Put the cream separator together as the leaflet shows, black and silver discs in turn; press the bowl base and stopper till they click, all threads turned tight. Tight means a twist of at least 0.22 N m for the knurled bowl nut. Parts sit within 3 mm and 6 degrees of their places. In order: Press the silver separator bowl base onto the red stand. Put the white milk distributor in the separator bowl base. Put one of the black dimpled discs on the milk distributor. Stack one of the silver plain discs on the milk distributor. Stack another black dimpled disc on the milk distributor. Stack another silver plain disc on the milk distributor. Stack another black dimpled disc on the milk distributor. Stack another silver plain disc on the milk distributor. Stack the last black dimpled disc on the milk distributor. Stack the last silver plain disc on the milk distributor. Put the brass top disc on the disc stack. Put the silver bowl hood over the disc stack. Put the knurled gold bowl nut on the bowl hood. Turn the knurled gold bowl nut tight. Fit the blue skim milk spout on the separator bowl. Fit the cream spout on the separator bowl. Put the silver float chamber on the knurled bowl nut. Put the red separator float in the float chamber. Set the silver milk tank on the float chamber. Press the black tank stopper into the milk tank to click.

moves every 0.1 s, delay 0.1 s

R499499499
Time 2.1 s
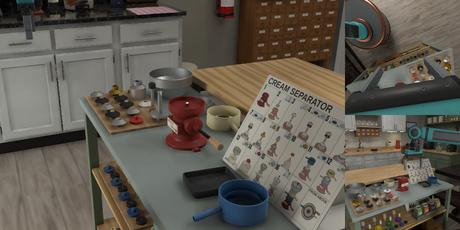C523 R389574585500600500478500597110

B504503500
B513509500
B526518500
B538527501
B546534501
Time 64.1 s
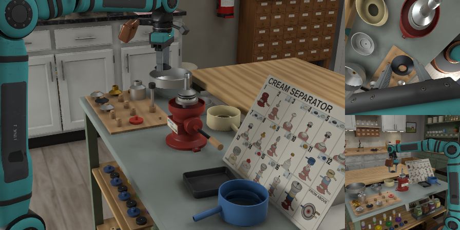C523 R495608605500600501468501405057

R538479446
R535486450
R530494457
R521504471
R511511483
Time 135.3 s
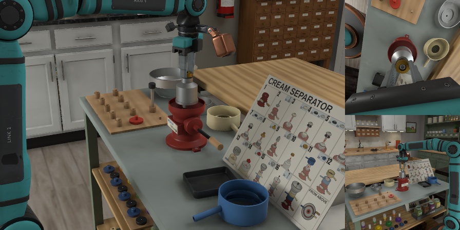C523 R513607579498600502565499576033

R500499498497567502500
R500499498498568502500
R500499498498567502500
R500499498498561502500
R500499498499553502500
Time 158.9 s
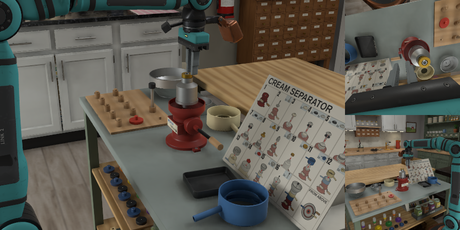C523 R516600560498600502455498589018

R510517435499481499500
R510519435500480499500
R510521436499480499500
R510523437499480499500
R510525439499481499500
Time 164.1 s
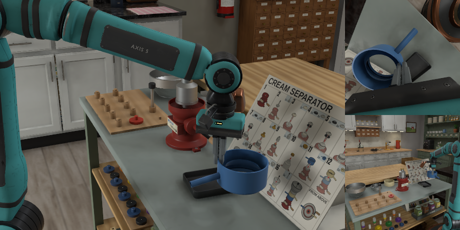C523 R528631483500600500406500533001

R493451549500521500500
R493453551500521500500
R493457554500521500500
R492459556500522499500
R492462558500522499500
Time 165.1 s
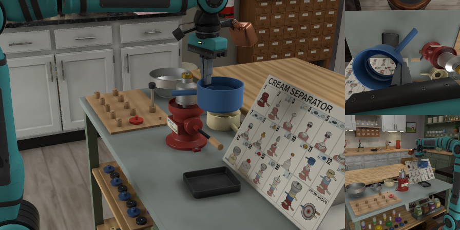C523 R523595530500600500446500584001

R492477564500522500500
R492480565500523500500
R492484567501523500500
R492488567501523500500
R492495568500523500500
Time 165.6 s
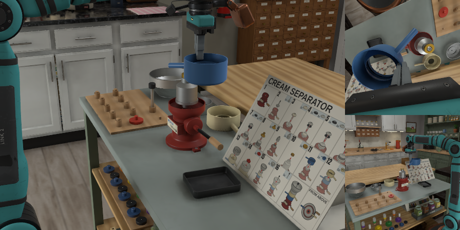C523 R520586558500600500478500598001

R492502567500523500500
R492515564500522500500
R492527557501520500500
R494539543501515500500
R495544528500509500500
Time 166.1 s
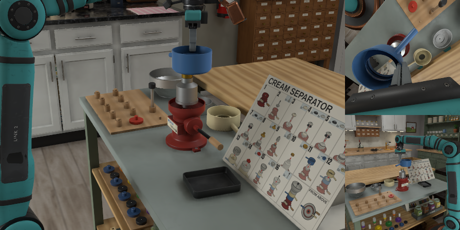C523 R517589586500600500512500599001

R497539513500504500500
R498528505
R499514500
hold
hold
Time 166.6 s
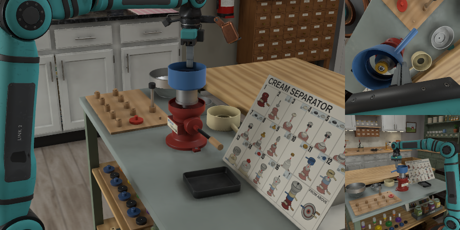C523 R516604594500600500520500598001

hold
hold
hold
R500498498
R500498497
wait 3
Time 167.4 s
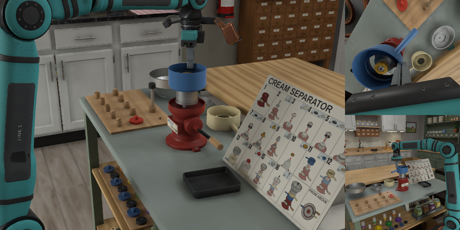C523 R516605594500600500520500598001

R499510499
R499521499500501500500
R498532499
R499534499
R499529498
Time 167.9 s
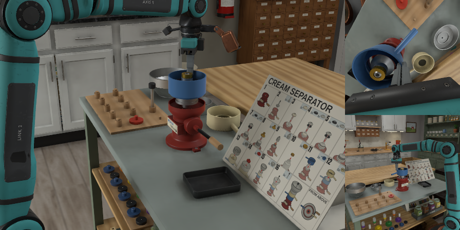C523 R516611594500600500521500598001

R499522499
R499511499
hold
hold
hold
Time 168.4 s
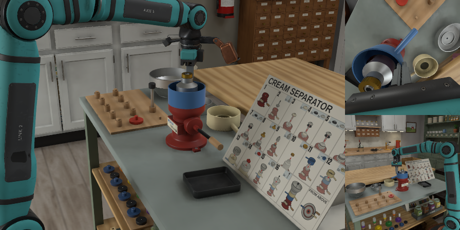C523 R516620594500600500521500598001

R499499498500500500517
hold
hold
hold
R500492500
R500480500500499500500
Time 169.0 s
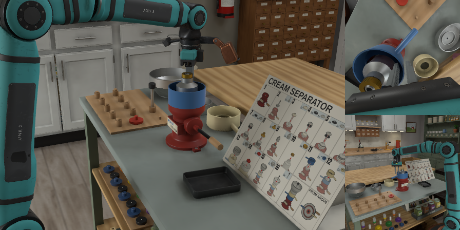C523 R516620594500600500521500598018

R505472506500495500500
R512473516500489500500
R522489528500482500500
R529510537500476500500
R532527541500471500500
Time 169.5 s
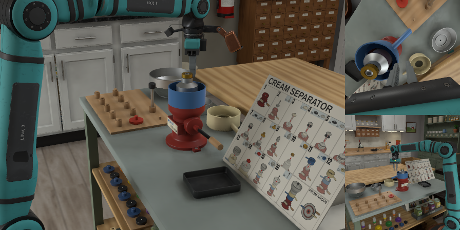C523 R520612599500600500510500599018

R532538541500469500500
R530543539501469500500
R529546537501469500500
R526547533501472500500
R522547528501476500500
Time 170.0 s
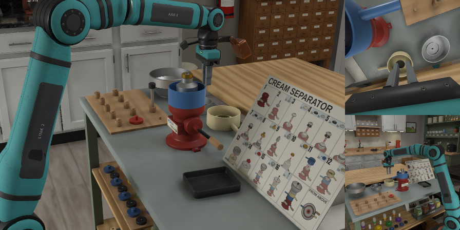C523 R534628616500600499466500594018

R516541520501483500500
R509532511
R504520505
R500509500
R499502499500500499500
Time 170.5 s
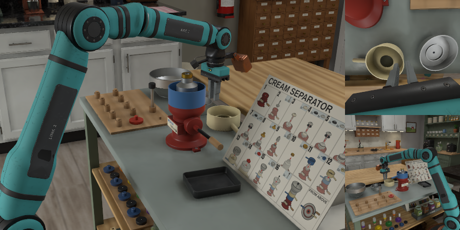C523 R541645625499600500444500583018

R499499499
hold
hold
R499506499
R499514499
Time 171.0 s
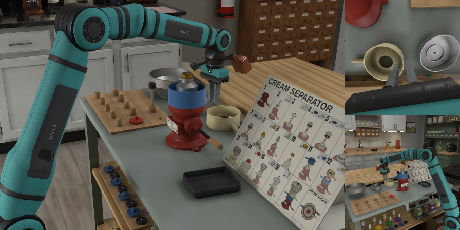C523 R541646625500600499444500583018

R499523499
R500525500
R499522499
R499515499
R499508499
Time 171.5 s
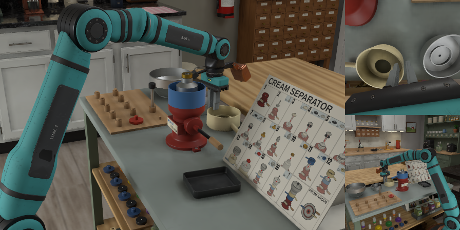C523 R541655625500600499444500583018

hold
hold
R499498499501500500482
hold
hold
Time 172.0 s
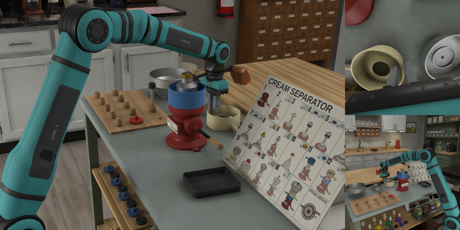C523 R541657625500600500444500583013

R500498499
hold
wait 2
R499488499
R499477499
R499458499
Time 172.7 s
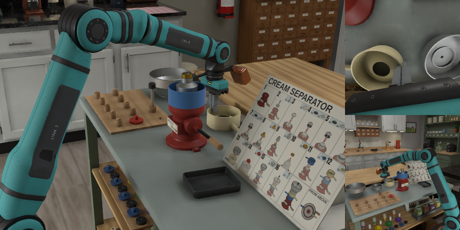C523 R541656625500600500444500583001

R499445498
R499436498
R497434496
R495433495
R493434493
